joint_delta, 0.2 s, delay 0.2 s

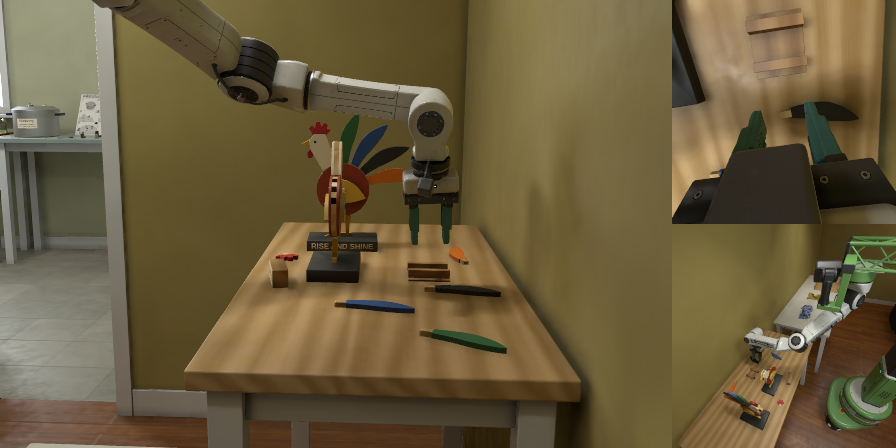R joints -58 59 80 61 -44 -81 -97, 860 262 900, 4 24 -97, 100 3 5, 46. Torso joints 580. Base. Camera 767 -1060 1175, -6 98 -19, 100 6 0

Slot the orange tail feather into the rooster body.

R551498491408502528562500 B500500500
